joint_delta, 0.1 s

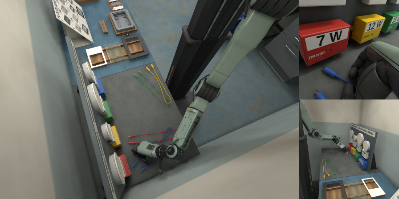R joints 42 19 58 -45 -65 122, 425 -501 -2, 28 -34 -90, -77 -64 0, 7, tips 23 38 129, 24 75 131, 8 52 90, -13 48 79. Torso joints 744. Base. Camera 430 -509 946, -35 15 -92, 24 97 7

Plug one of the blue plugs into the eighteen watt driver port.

R500501497499501501496t500502500i501495500m500500500r500500500 B500500500
